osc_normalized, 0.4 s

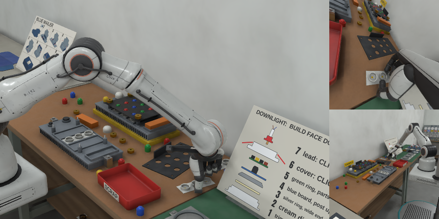R 599 -351 0, 1 1 -100, 73 68 2, 19, tips 24 38 155, 24 95 156, 9 62 105, -14 57 93, -30 56 84. Base. Camera -460 -1275 909, 64 65 -41, 72 -69 1

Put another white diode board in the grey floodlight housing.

[-0.003, 0.005, -0.012, 0.000, 0.000, 0.000, 0.76, 0.000, -0.020, 0.001, 0.009, -0.030, -0.002, 0.000, 0.000, 0.000, 0.000, 0.000, 0.000, 0.000, 0.000, 0.000, 0.000, 0.000, 0.000]
